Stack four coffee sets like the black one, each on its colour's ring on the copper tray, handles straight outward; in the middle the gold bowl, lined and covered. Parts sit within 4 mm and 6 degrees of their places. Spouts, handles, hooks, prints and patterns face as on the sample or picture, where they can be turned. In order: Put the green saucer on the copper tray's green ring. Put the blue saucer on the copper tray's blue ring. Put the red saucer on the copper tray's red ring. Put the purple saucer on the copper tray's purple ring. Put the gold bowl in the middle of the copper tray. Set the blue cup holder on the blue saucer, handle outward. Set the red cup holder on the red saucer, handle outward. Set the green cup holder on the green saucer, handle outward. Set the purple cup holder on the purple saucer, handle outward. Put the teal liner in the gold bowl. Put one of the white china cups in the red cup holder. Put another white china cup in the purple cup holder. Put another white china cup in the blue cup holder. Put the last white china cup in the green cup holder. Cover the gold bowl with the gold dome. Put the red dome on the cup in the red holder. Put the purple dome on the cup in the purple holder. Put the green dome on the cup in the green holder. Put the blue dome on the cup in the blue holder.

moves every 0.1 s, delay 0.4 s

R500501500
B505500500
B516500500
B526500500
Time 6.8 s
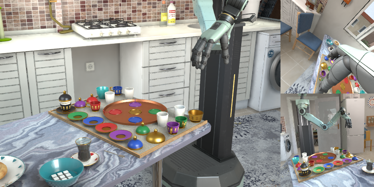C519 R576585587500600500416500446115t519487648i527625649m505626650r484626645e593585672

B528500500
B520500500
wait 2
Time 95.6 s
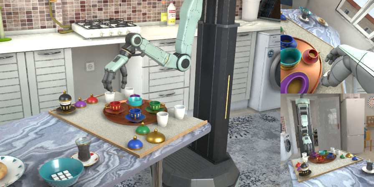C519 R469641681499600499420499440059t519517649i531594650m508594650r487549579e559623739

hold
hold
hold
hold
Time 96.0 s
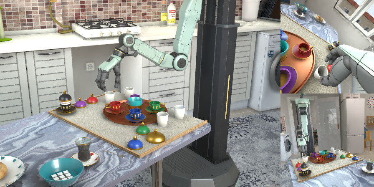C519 R463643687499600499420499440057t519518649i531594650m508594649r487549580e557623739

hold
R501501499
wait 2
R500502500
R500510500
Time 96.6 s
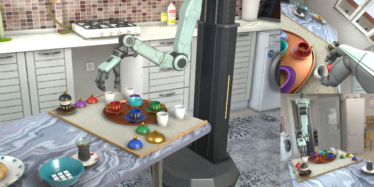C519 R463643687499600499420499441057t519518649i531594650m508594649r487549580e557623739

R500518500
R500520500
R500517500t500502500i500498500m500499500
R500512500t500506500i500495500m500495500
R500506500t500509500i500491500m500492500
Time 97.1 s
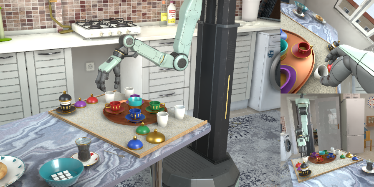C519 R463646687499600500420499441057t519518649i531594650m508594649r487549580e559623740

R500503500t500510500i500490500m500490500
Rt500502500i500499500m500499500r500500499
Rt500506499i499499499m500499499r500500497
Rt501510498i499498499m500498499r500500496
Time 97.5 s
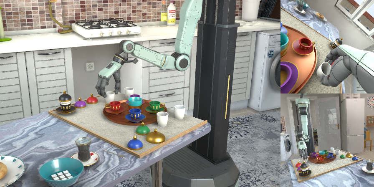C519 R463652687499600500420499441051t520521649i531591650m508591649r487549580e560624741

R500500500t501509498m500497499
R500497500t501509498i500495499m500494499r500500497
R500491500t500509499i500494499r500500497
R500486500r500500497
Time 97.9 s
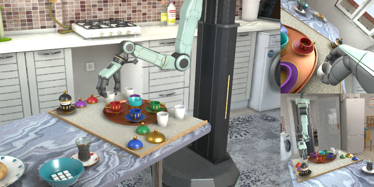C519 R463652687499600499420499441045t520524649i531588650m508589650r487549578e560624741

R499485500r500500497
R500488500r500501497
R500493500
R500499500i499496500r500501497
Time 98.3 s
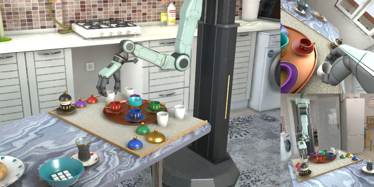C519 R463649687499600499420499441044t520525648i531587650m508589650r487549574e559624740

hold
Rr500501497
R500500499
R501494496
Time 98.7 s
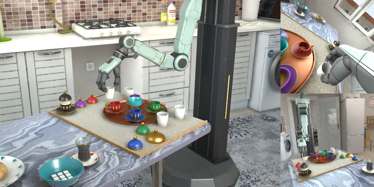C519 R463645687499600499420499441044t520525649i531587650m508588650r487550571e558623740

R503487491500499500500
R506484479500498500500
R509485466500497500500
R512488458500497500500
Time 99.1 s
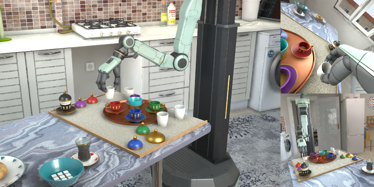C519 R463644687499600499420499441044t520525649i531587650m508588650r487551568e557623739

R513491454500497500500
R513493454500497499500
R512495458499497499500
R509501467499498500500
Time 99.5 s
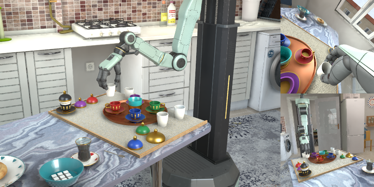C519 R466637676499600500422499438044t520525649i531587650m508588650r487551568e554622734

R506507477
R503517489499499500500
R501525497499499500500
R500525501
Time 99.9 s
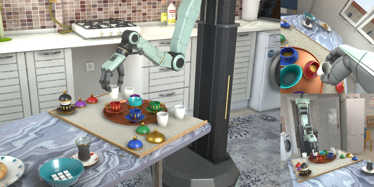C519 R472634656499600500424499435044t520525649i531587650m508588650r487551568e551620727

R500519501t500507499i500497499m500496499r500501500
R500512500t500503500i500499500m500499500r500501500
R500508500t500499500i500501500m500501500r500499500
Rr500499500
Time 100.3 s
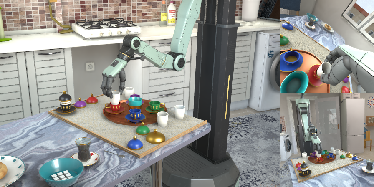C519 R473643652499600500425499434044t520525649i531587650m508588650r487551568e553621728

Rt500499500i500501500m500501500
Rt500499500i500501500m500501500
Rt500497500i500503500m500503500
Rt500495500i500505500m500505500r500499503
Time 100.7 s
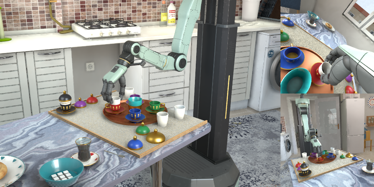C519 R473647652499600499425499434047t519523649i531588650m508590650r487551568e554621729

Rt500496500m500504500r500499506
Rm500501500r500499506
Rr500499507
R500499500r500499506
R500496500r500499505
R500490500
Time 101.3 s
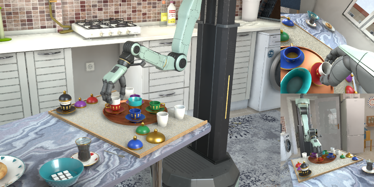C519 R473647652499600499425499434056t519519649i531593650m508594650r487550572e554621729

R501484502m500501500
R504482513
R507484527
R511492540
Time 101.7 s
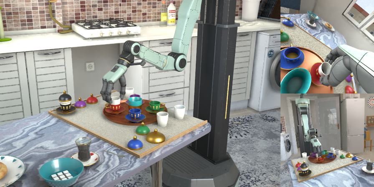C519 R473645652499600499425499434056t519518649i531594650m508594650r487548579e553621728

R514499549
R516503552
R516505552
R515507553
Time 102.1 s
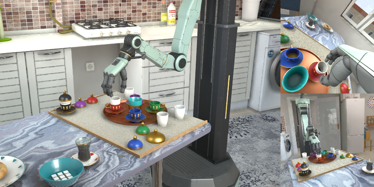C519 R475638660499600499425498434057t519518649i531594650m508595650r487548579e557622733

R515508552
R514508547
R512509540
R508510528
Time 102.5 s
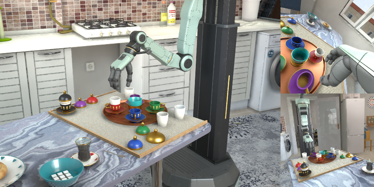C519 R482638683499600498425498434057t519518649i531594650m508595650r487548579e570625744

R504510516
R501507507
hold
hold
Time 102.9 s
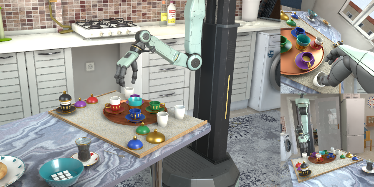C519 R488641702499600498425498434057t519518649i531594650m508595650r487548579e582625749

hold
R500510499
R500519499
R500520500
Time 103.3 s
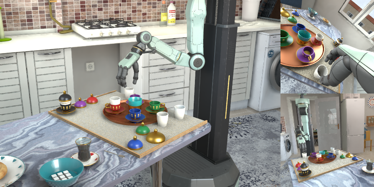C519 R488643705499600499425499434057t519518649i531594650m508595650r487548579e583625749

R501518500t500502500i500498500m500498500
R501512500t500506500i500494500m500495500
R500506500t500509500i500491500m500491500
Rt500510500i500494500m500490500
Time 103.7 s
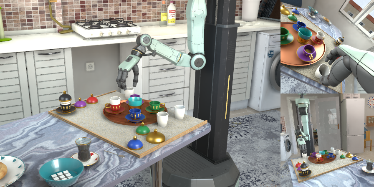C519 R488649705499600499425499434057t519518649i531594650m508595650r487548579e585625750

R500502500t500499500i500499500m500495500
Rt500502499i499497499m500500499
R500501500t500507499i499495499m500498499r500500498
R500500500t501512498i499494499m500497499r500500496
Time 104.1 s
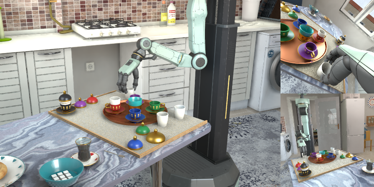C519 R488652705499600499425499434045t519523649i531588650m508588650r487548579e587624750

R500497500m500496499
R500491500t501512498i500494499m500495499r500500496
R500486500t501511498i500493499r500500497
R500486500r500500497
R500489500i499493499r500501497
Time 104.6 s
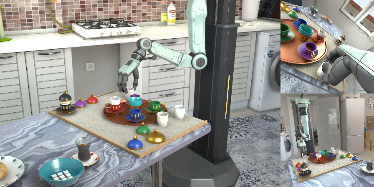C519 R488652705499600499425499434044t519524649i531587650m508587650r487548577e587624750

R500494500
Rr500501497
hold
Rr500501497
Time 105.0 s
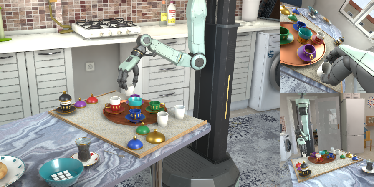C519 R488646705499600499425499434044t519524649i531587650m508587650r487548573e584625749

R500499500
R500493499
R501486496r500502499
R504482486
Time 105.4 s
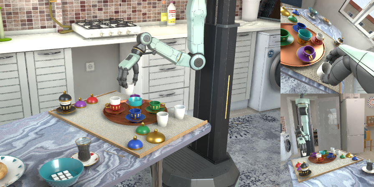C519 R488645705499600499425499434044t519524649i531587650m508587650r487549570e584625749

R507482476
R510486467
R512490461
R513494460
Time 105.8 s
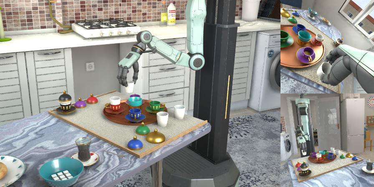C519 R489640704499600499425499434044t519524649i531587650m508587650r487551567e581625749

R512498463
R509503472
R506509481
R503519491
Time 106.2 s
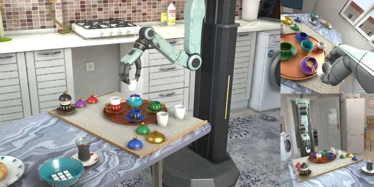C519 R493634688499600500425499434044t519524649i531587650m508587650r487552567e576625747

R501527498
R500525500
R500519500t501508499i499495499m500496499
R500512501t500503500i500498500m500499500
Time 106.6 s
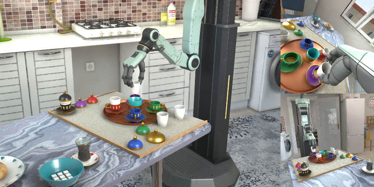C519 R497636677499600500425499434044t519524649i531587650m508587650r487552567e575625747

R500508501t500499500i500501500m500501500
hold
Rt500499500i500501500m500501500
Ri500501500m500501500
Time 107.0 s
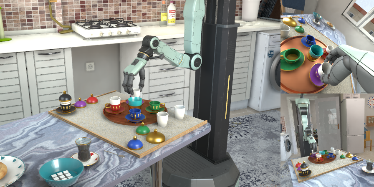C519 R497646677499600499425499434044t519524649i531587650m508587650r487552567e579625750

Rt500497500i500503500m500503500
Rt500495500i500506500m500505500r500498503
Rt500496500r500497507
Rt500499500r500497508
Rr500498508
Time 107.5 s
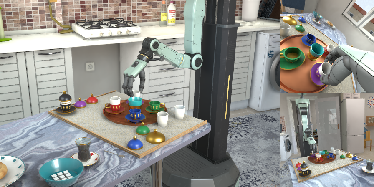C519 R497647677499600499425499434049t519521649i531589650m508589650r487552567e579625750

R500499500r500499506
R500496500r500500504
R500490500
R501485497t500499500m500501500
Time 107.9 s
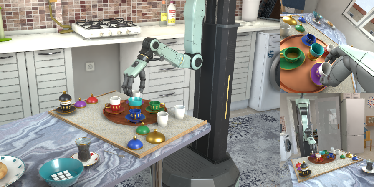C519 R497647677499600499425499434056t519518649i531594650m508594650r487548576e579625750

R507486486
R515490472500499500500
R520496460500498500500
R524500453500498500500
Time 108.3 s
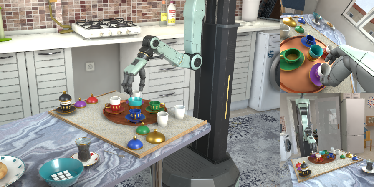C519 R497642677499600499425499434056t519518649i531594650m508594650r487548579e578625749

R525501451500498500500
R525502451
R525502452499498499500
R526502451
